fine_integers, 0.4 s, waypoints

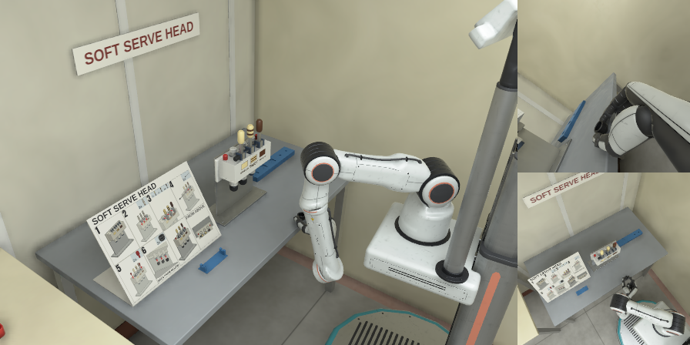R 494 -57 14, 93 -35 -10, -35 -94 0, 12, tips 21 42 176, 22 89 178, 10 62 94, -14 58 84, -30 58 75. Base. Camera -67 1296 1128, 41 -74 -53, -87 -50 1
49425,-5707,1358,21338,-3875,19220,1182,2142,4233,17648,2239,8892,17763,958,6197,9402,-1411,5769,8354,-3036,5779,7533,0,0,0

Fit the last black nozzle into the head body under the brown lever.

50789,-6079,5358,21335,-3873,19221,0,2336,6096,17145,2390,7280,17287,964,6436,8931,-1480,6017,7924,-3036,5879,7233,-3,7,0
